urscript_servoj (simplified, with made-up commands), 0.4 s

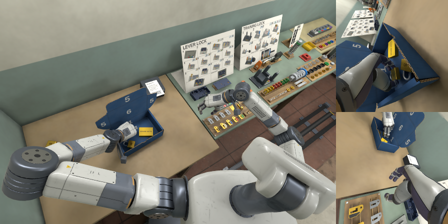R joints 63 34 -56 101 85 -76 -25, 519 -50 111, 2 0 -100, 13 99 1, 46, tips 15 16 124, 24 77 125, 6 78 125, -10 40 67, -21 39 59. L joints -10 115 -31 130 -8 -8 62, 407 374 28, 35 24 -91, -56 83 0, 35, tips 15 -22 124, 24 -70 126, 6 -73 124, -10 -42 56, -22 -42 51. Torso joints 621. Base. Camera -4 271 934, 52 -11 -84, -2 -99 12
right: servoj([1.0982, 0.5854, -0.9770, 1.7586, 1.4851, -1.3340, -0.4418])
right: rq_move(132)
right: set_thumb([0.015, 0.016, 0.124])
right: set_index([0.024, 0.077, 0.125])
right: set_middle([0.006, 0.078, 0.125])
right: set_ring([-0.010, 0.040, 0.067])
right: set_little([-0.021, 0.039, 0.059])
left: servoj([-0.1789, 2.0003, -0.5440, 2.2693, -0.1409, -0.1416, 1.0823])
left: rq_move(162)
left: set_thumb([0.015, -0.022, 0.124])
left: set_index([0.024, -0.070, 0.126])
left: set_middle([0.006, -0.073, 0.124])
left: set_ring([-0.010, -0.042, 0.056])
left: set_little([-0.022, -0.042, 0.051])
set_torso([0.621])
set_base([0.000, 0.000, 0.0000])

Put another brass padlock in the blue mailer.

right: servoj([1.0982, 0.5843, -0.9773, 1.7562, 1.4854, -1.3341, -0.4427])
right: rq_move(131)
right: set_thumb([0.015, 0.015, 0.124])
right: set_little([-0.020, 0.039, 0.059])
left: servoj([-0.1934, 1.9815, -0.5398, 2.2614, -0.1479, -0.1481, 1.0721])
left: rq_move(201)
left: set_thumb([0.018, -0.052, 0.114])
left: set_index([0.021, -0.050, 0.119])
left: set_middle([0.005, -0.061, 0.120])
left: set_ring([-0.010, -0.043, 0.056])
left: set_little([-0.021, -0.041, 0.051])
set_base([0.000, 0.000, -0.0001])
